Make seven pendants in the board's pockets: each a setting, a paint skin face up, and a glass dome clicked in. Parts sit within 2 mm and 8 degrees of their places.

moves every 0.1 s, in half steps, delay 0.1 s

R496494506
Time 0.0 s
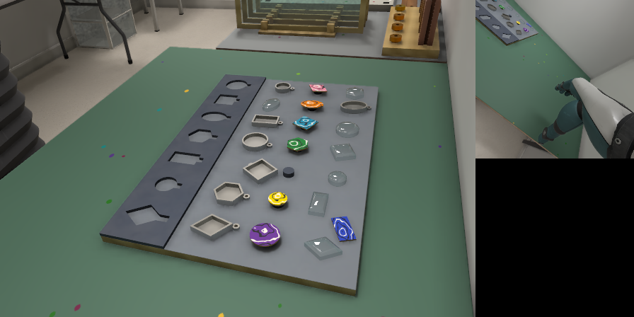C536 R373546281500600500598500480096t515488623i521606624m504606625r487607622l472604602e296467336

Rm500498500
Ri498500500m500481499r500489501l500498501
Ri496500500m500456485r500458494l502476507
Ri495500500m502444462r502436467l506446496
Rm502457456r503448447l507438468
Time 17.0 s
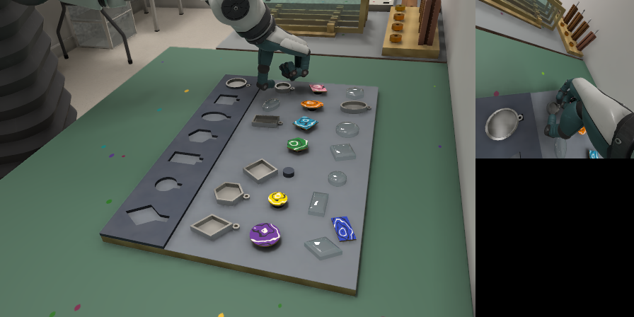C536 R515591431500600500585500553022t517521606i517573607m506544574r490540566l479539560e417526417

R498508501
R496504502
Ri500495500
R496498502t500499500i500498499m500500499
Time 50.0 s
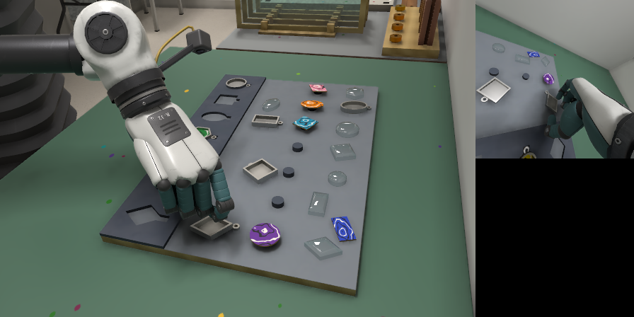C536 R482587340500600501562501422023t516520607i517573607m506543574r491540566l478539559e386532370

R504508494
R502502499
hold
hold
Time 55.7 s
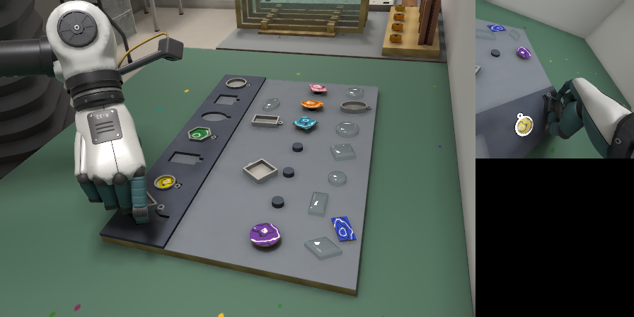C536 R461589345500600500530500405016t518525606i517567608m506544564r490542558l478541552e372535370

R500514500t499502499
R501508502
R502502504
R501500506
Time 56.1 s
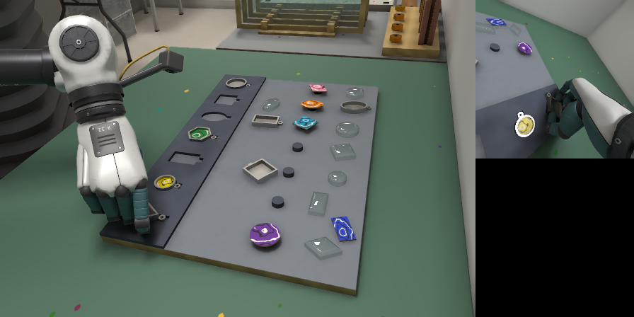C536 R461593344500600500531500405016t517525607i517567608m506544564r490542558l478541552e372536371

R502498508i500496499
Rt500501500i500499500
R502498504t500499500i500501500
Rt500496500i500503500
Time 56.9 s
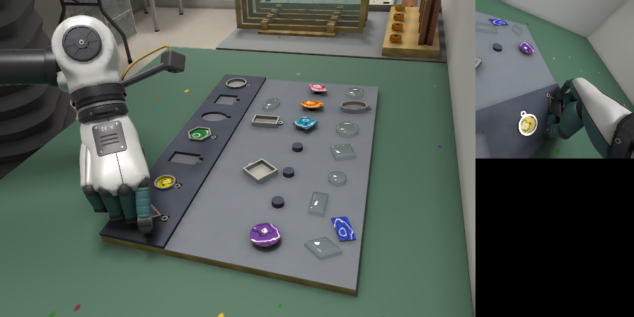C536 R461593345500600500531500405022t517521607i517571607m506544564r490542558l478541552e372536372

Ri499502501
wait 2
R498492501
R500484500i500502501
R503474501i500502500m500500501r500500501l500500501
R509468500500498500500t499497500i500503499m500499505r500500502
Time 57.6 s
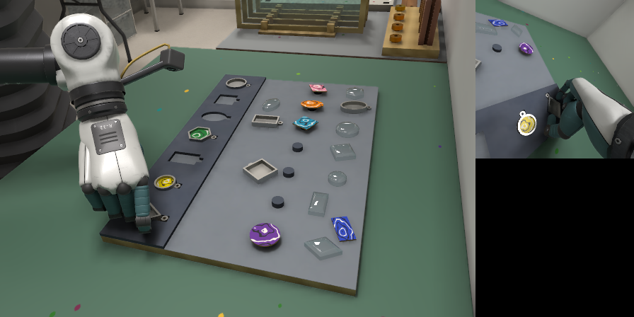C536 R461592345500600500531500405023t517521607i516573608m506544564r490542558l478541552e372536371

R522470496500494500500m500500506r501497504l501497503
R541476489500488500500t499498500m500500506r501497504l501498504
R562488482500480500500m500500505r500498504l500499502
R580494477500474500500l500500502
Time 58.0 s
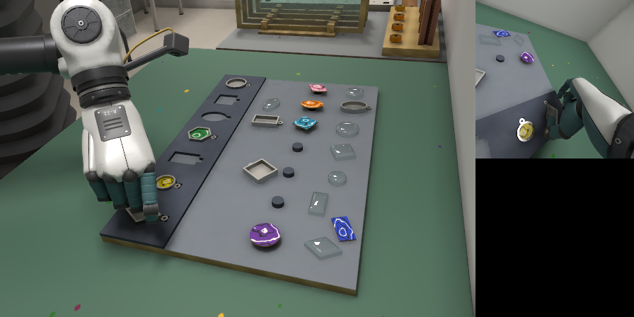C536 R465587344500600500535500406027t516518607i516576607m506544570r491539561l479539555e375535369

R587496474500474500500m500500502l500500502
R592496474500474500500m500500501r500500502
R588496476499472498500r500501502
R586496477499472498500l500500502
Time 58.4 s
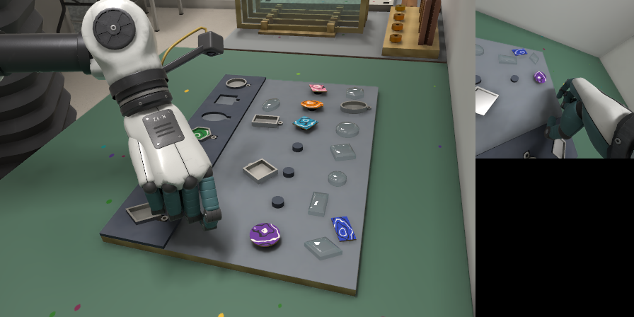C536 R482586338499600500551501414027t516518607i516576607m506544574r490539564l478539558e389532372

R574498478499476498500r500501501
R560502482499482498500
R539508488499488498500
R522508494499492498500l501500500
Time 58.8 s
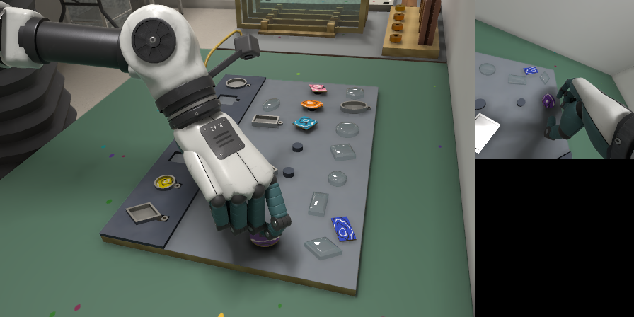C536 R497587333500600500564501423026t516518607i516576607m506544574r490540566l478539559e405526377

R508504498
R501500502
hold
hold
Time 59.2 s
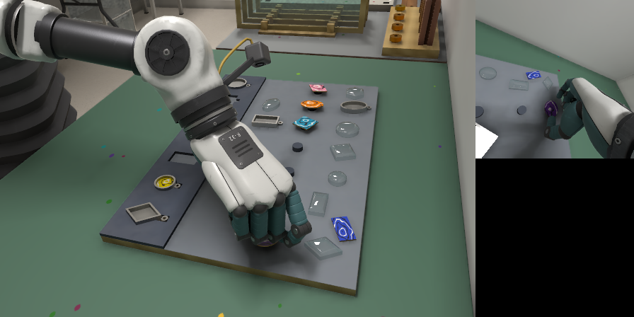C536 R500589332500600500567500426026t516518607i516576607m506544574r490540566l479539559e409524379

hold
hold
hold
R495494503
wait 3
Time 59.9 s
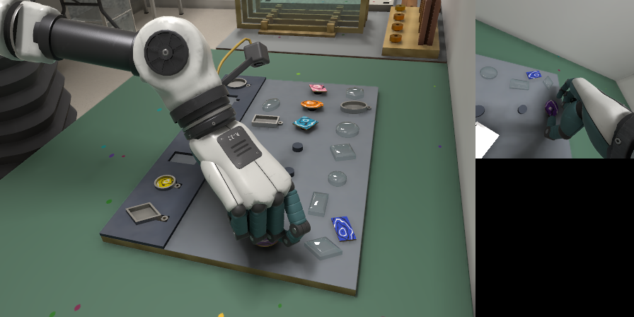C536 R500589332500600500567500426026t516518607i516576607m506544574r490540566l479539559e409524378

R497506499
R499514498498500501500
R500514500
R498508501t500505500i500495500
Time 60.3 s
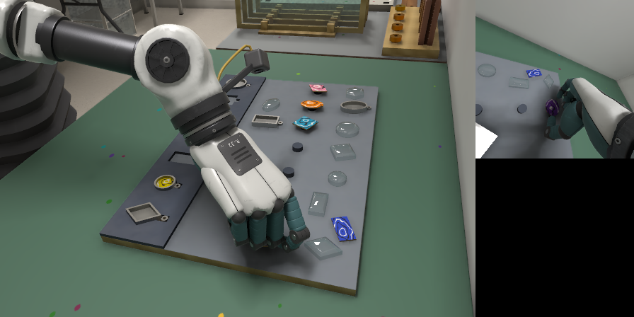C536 R500591332500600500567500426026t516518607i516576607m506544574r490540566l479539559e410524379

R496504502
R496502502t501504500
Ri500498500
hold
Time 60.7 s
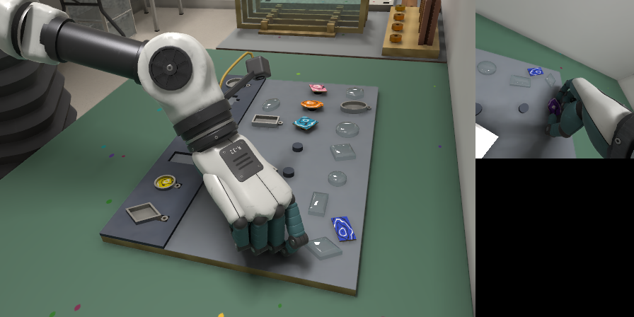C536 R500593332500600499567500426020t517523607i517571607m506544574r490540566l479539559e411523380

R496496502t500501500
Rt499500499i500497499m500500499r500500499
Rt500501500i500499500m500500501r500500501
Rt500501499i500498499m500500499r500500499
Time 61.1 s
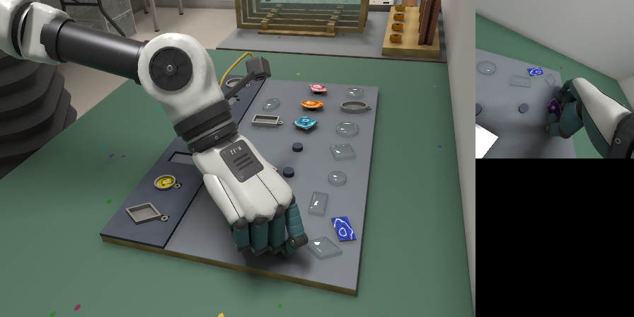C536 R500593332500600499567500426018t517524606i517569607m506544573r490540566l479539559e411523381

Rt500502500i500499500m500500498r500501498l500500498
R496492502m500500497r500500497
R496484502m500500497r500500497l500500498
R497476504i500501500
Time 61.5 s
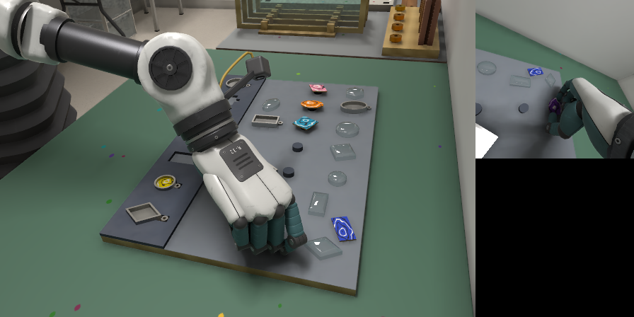C536 R500592332500600499567500426016t517525606i517568607m506544571r490540563l479539557e411524380

R496468506500498500500r500501500
R494468520500492500500t500499500m500500501
R493474541500486500500
R491484569500476500500m500500502r500500501l500500501
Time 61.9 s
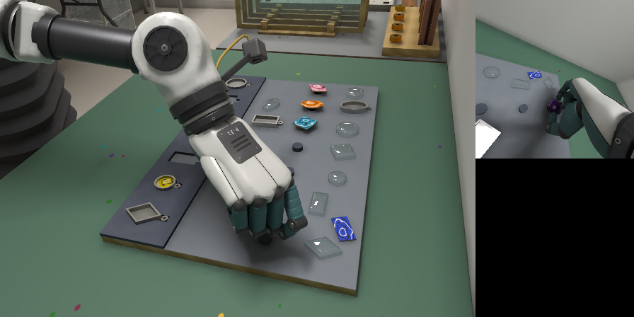C536 R500587334500600499569500428016t517525606i517569607m506544571r490541563l479539557e408525378

R489490594500468500500
R488494610500462500500
R486496615502460499500
R488498614503460501500r500500501
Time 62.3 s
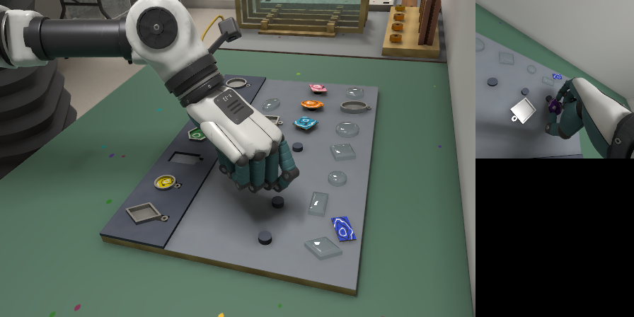C536 R498586355500600499585499448017t517525606i517569607m506544572r490541564l479539558e397533381

R488498614501460502500m500500501
R490496613500460500500
R486498615500458500500
R488498614502460499500
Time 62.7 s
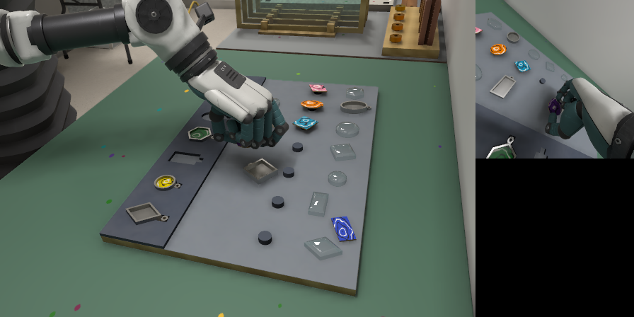C536 R496586378500600499596500473017t517525606i517569607m506544573r490541565l479539558e392538389

R488496614502460499500
R488496614500460500500
R487498612500460500500
R488498614501460502500
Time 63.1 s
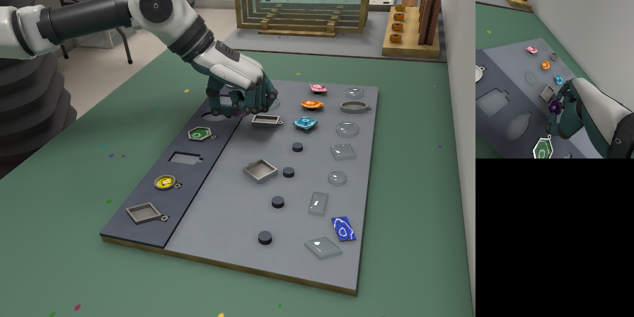C536 R495586398500600499600500497017t517525606i517569607m506544573r490541565l479539558e391541397

R488498614501460502500
R488496614500460500500
R487496612502460499500
R488498605502462499500
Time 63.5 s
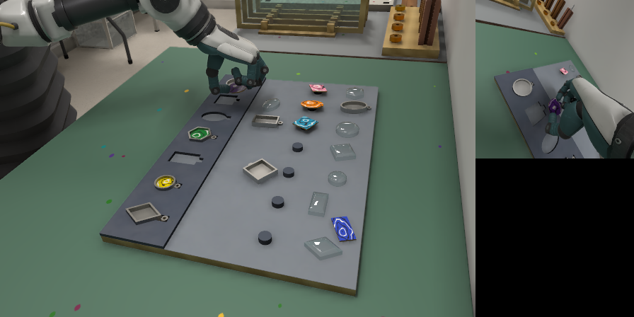C536 R493586423500600499596500528017t517525606i517569607m506544573r490541565l479539558e391542413

R490500587500470500500
R492504563500478500500
R495508540500486500500
R497510521500492500500
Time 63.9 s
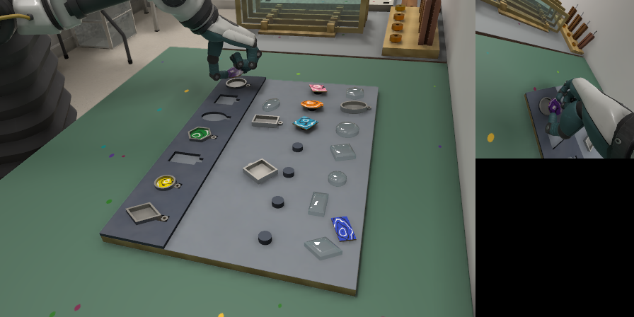C536 R491588437500600499590500544017t517525606i517569607m506544573r490541565l479539558e392541421

R498504510
hold
hold
R497504504
R498510505
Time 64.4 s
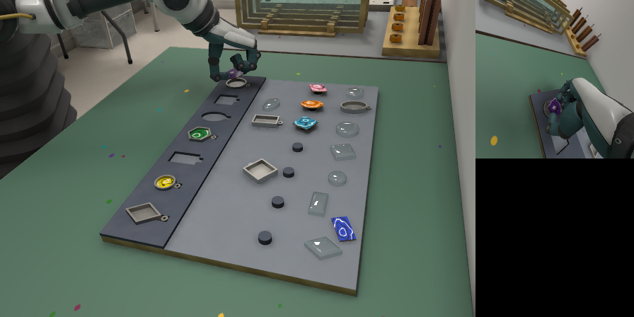C536 R491589438500600499589500545017t517525606i517569607m506544573r490541565l479539558e392541422

R498512505
R499508503l500500501
Rt500498500i499502500
R498500501t500496500i499504500m500500501r500500501
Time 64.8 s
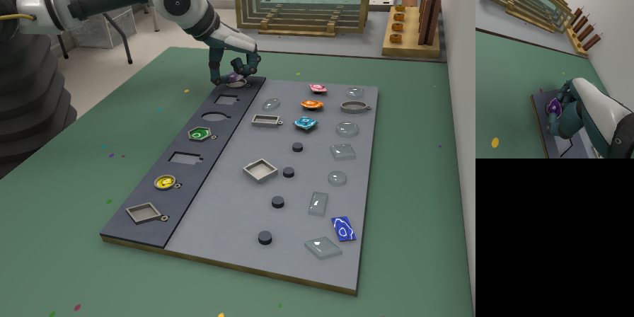C536 R491591439500600500589500545017t517525606i517569607m506544573r490541565l478539558e392541422

Rt500495500i499505500
Rl501500501
hold
hold
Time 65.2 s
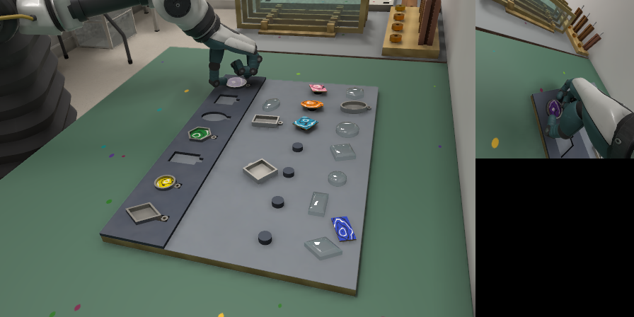C536 R491591438500600500589500545024t517520606i516574607m506544574r490541566l479539559e392541422

hold
R498494501
R498490501
R498486501
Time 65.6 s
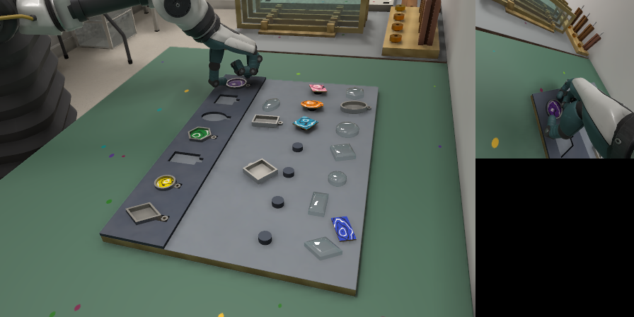C536 R491591438500600500589500545024t517520606i516574607m506544574r490541566l479539560e392541422

R496488502
hold
hold
hold
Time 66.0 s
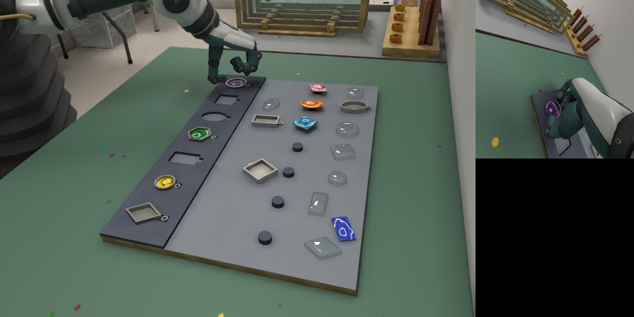C536 R491590438500600500589500545024t517520606i516574607m506544574r490541566l479539560e391541422

R501484484t500499500i500501500
R504472463500498500500
R509476431500496500500
R511488411500494500500
R512496399500494500500
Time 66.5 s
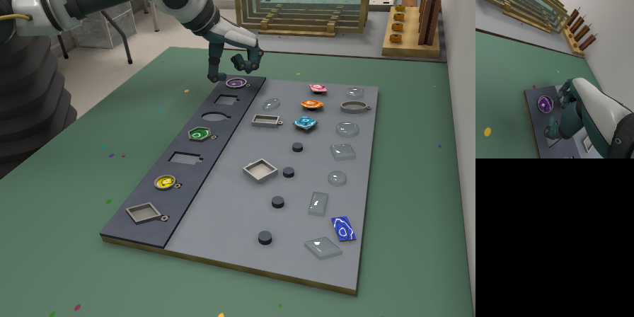C536 R493586429500600499588500547026t517519606i516575607m506544574r490541566l479539560e393541412

R512496399500494500500
R510498400500494500500
R512496399500494500500
R511496397500492500500
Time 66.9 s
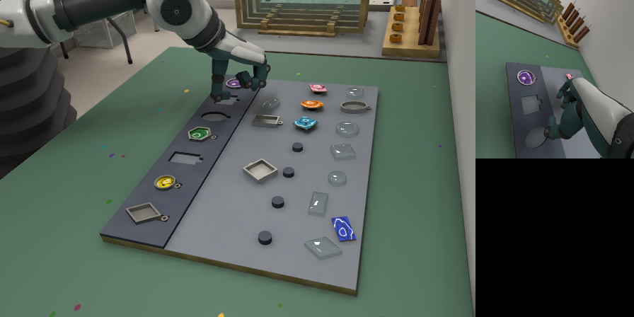C536 R495587409500600500586500551026t517519606i516575607m506544574r490541566l479539560e396538394

R513496396500492500500
R511496397500494500500
R512494399500494500500
R512494399500494500500
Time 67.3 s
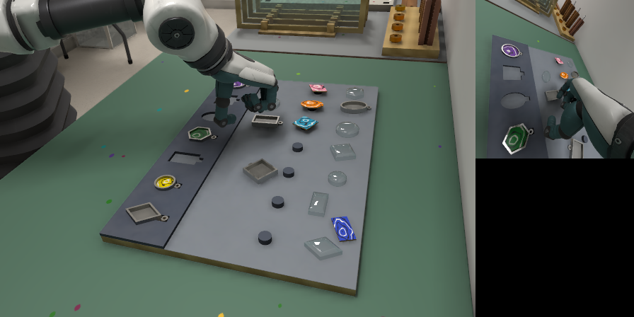C536 R497587390500600500584500554026t517519606i516575607m506544574r490541566l479539560e399533383

R511496402500494500500
R510498413500496500500
R508502432499496498500
R504506458
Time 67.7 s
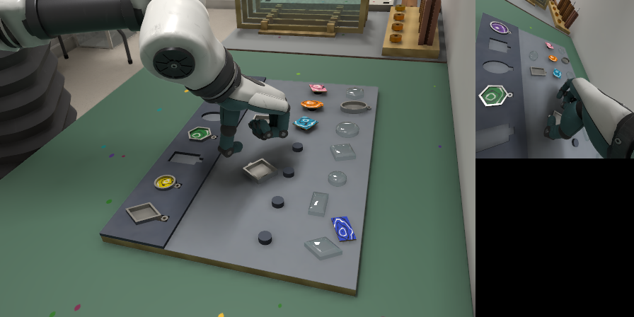C536 R499587371500600500582500557026t517519606i516575607m506544574r490541566l479539560e405525374

R501508475
R498506490
hold
hold
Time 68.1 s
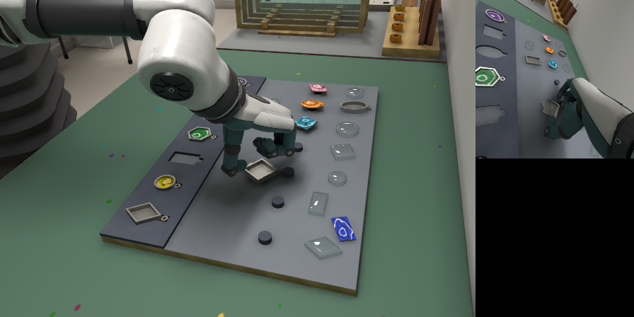C536 R500589364500600500581500558026t517519606i516575607m506544574r490541566l479539560e408522373

hold
R501508502500498500500
R502518504
R502520504
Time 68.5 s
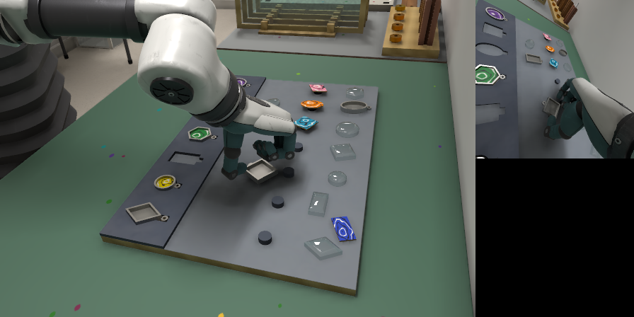C536 R500590364500600500581500559026t517519606i516575607m506544574r490541566l479539560e409521374

R499514503t500504500i500495500
R498506501
R496502502t500504500
R496500502i500496500
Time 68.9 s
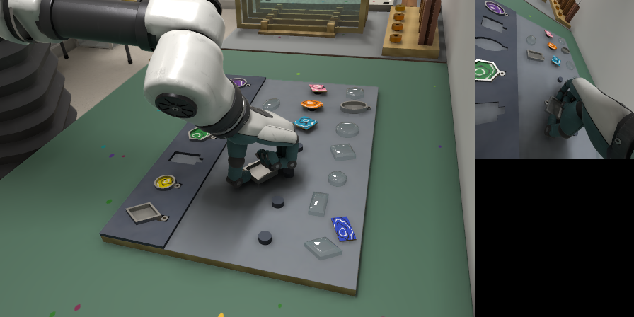C536 R501594364500600500581500559021t517522606i517571607m506544574r490541566l479539560e412520376

Rt500499500i500499500
Rt500501499i501497499m500500497r500500497l500500498
hold
Rt500504499i500496499m500500497l500500497
Rt500503500i500496500m500500497r500500497l501500497
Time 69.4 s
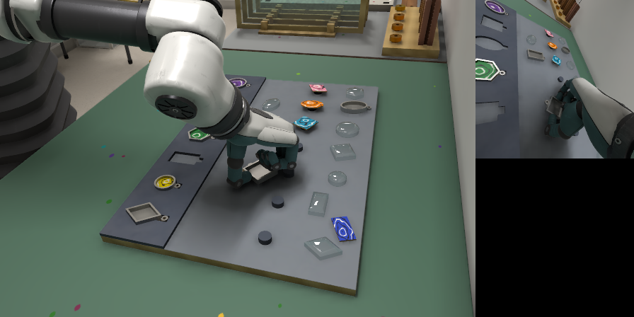C536 R501594364500600500581500559020t517522606i517570607m506544571r491541563l479539558e413520377

Rm500500497
R496492502m500500497r499500497l500500498
R496486502m500500497r499500497l500500498
R497476504
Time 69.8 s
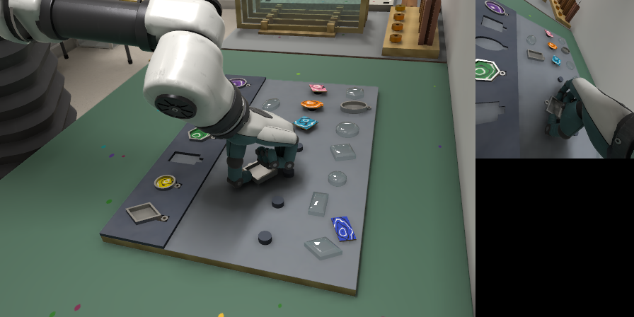C536 R501593364500600500581500559019t517523607i517570608m506544568r490540560l479539555e413520376

R497466504500502500500m500500497r500501498l500501498
R494462507500508500500
R493468512500514500500
R491478522500524500500
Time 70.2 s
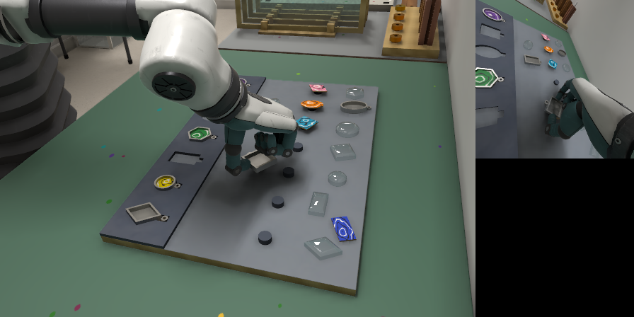C536 R501588365500600500583500556019t517523607i517570608m507544565r490541558l478540553e409522374

R491486528500534500500m500501500r500501499l500501499
R490494536500540500500
R489496536500540500500
R490496536500542500500
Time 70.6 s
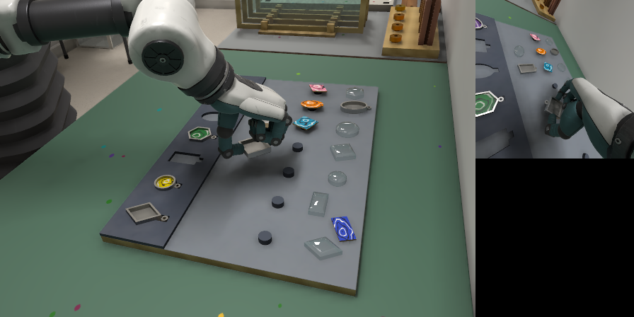C536 R499586370500600500593500536020t517523607i517570608m506545565r490542557l478541552e400528374

R489496534500542500500
R490498536500542500500
R489496534500542500500
R489498536500542500500
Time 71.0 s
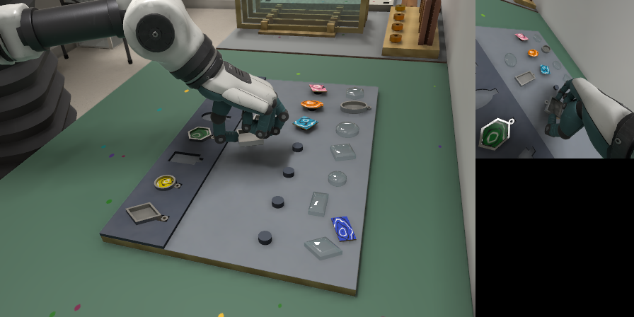C536 R497586377500600500600500508020t517523607i517570608m506545565r490542557l478541552e394534380

R488496535499542498500
R489498534500542500500
R489498534500542500500
R490496536500542500500
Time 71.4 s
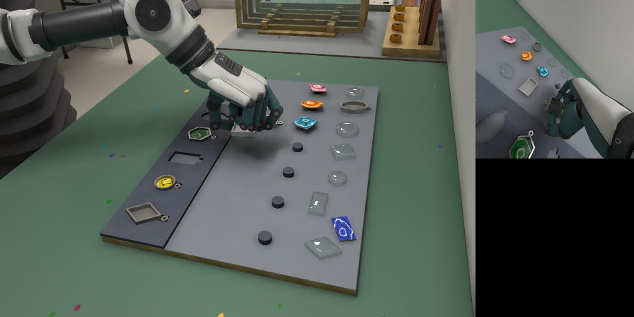C536 R496586383500600500598500479020t517523607i517570608m506545565r490542557l478541552e391539390

R490496536500542500500
R489496534498542501500
R489498534498542501500
R490498536500540500500
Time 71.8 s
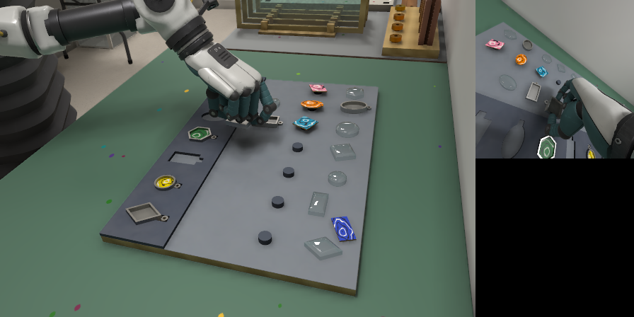C536 R494586391500600500586500449020t517523607i517570608m506545565r490542557l478541552e392541403

R490496536500540500500
R489496534500542500500
R489496534500542500500
R488498535500542500500
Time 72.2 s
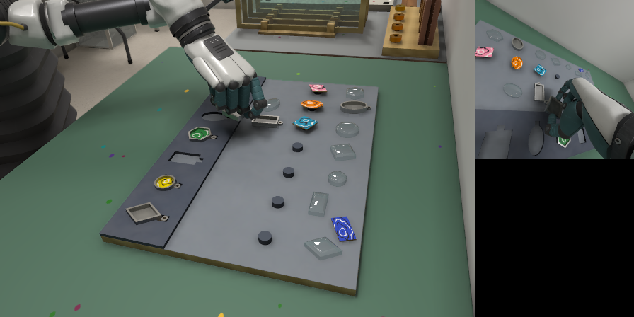C536 R492586397500600500570500429020t517523607i517570608m506545565r490542557l478541552e394541411

R490496536498542501500
R489496536498542501500
R490496536500542500500
R488498535500542500500
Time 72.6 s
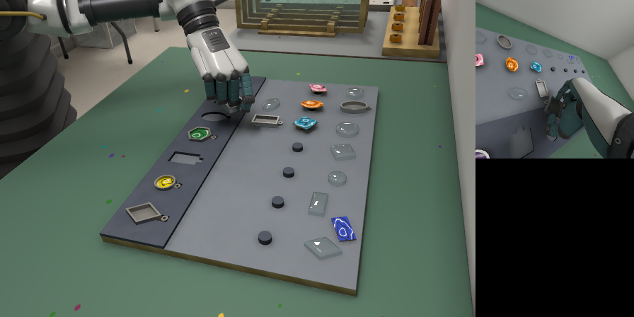C536 R491586404500600500547500412020t517523607i517570608m506545565r490542557l478541552e397539420

R489498534500542500500
R489496534500540500500
R489496534500540500500
R489496534500540500500
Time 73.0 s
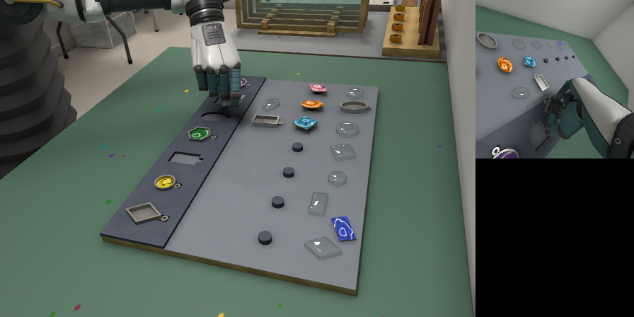C536 R489586411500600500517500401020t517523607i517570608m506545565r490542557l478541552e404534429

R490496536500542500500
R490496536500542500500
R488496535500542500500
R489498532500538500500
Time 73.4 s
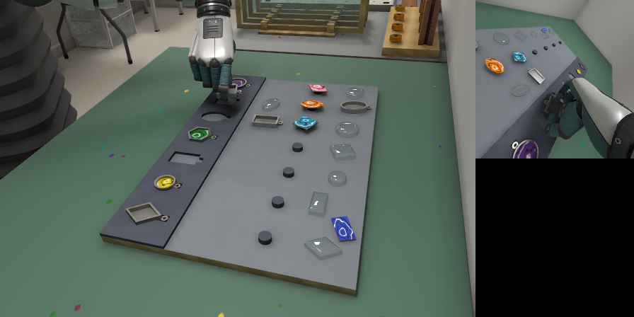C536 R487586418500600500488500401020t517523607i517570608m506545565r490542557l478541552e411528434

R491500527500532500500
R493502519500524500500
R495506513500514500500
R495506509501508502500
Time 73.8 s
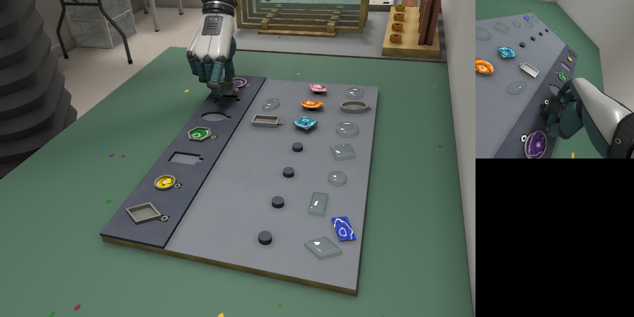C536 R486587422500600499471499404020t517523607i517570608m506545565r490542557l478541552e415524436

R497504504
R498500501
hold
hold
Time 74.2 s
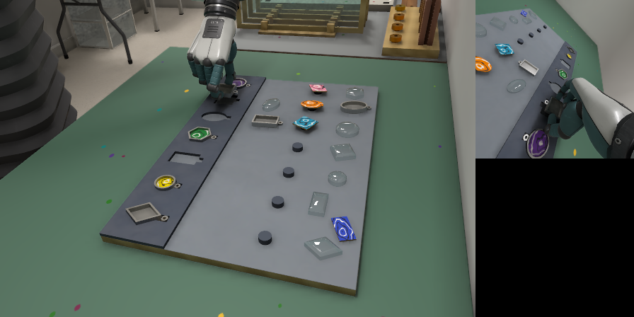C536 R486589422500600500469500405020t517523607i517570608m506545565r490542557l478541552e417522436

R496504502
R496512502
R496516502499500498500
R498512501
R498506501
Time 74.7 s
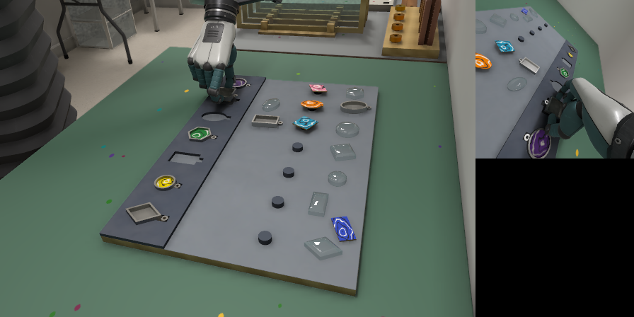C536 R486592422500600499469499405020t517523607i517570608m506545565r490542557l478541552e417521436

R499500503
R498498501
Rt501502500
Rt500501500i500499500
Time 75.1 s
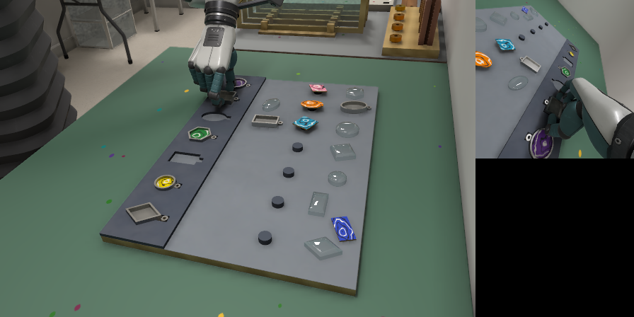C536 R486593422500600499469500405020t517523607i517570608m506545565r490542557l478541552e418521436

Rt500499500i500501500
Rt499497500i499503500
Rt499496500i500504500
hold
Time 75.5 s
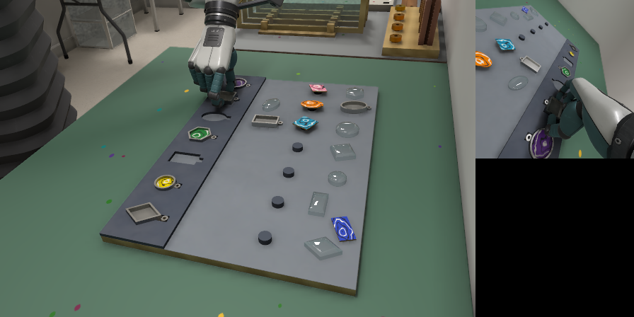C536 R486593422500600500469500405022t517521607i517571608m506545565r490542557l478541552e417521436

hold
hold
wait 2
R498490501
R498482501
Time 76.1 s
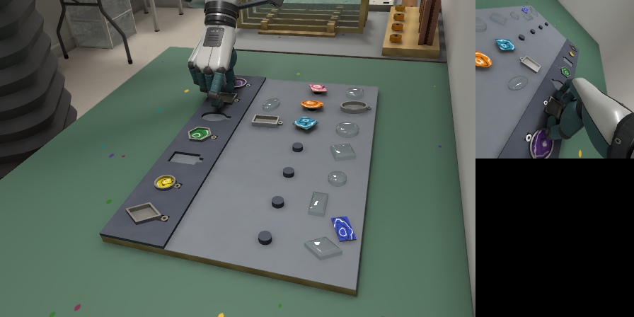C536 R486593422500600499469500405026t516518607i517574608m506545565r490542557l478541552e417521436

R498474501m500499503r500500502l500499502
R501470497500496500500t501502499i500499499m500499510r500498509l501498508
R506472484500490500500t500503499i500497499m500499508r500498508l501498507
R510480471500482500500t501503500i500498500m500500506r500499506
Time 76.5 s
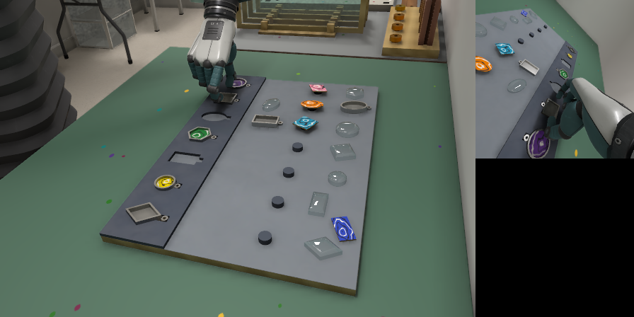C536 R486588422500600500471500404025t516519607i517574608m507543571r490540562l479539556e416523436

R519488456500474500500t500502500i500498500
R525492446500468500500i500500501
R528496438500464500500i500498499
R530496437499462498500i500501500
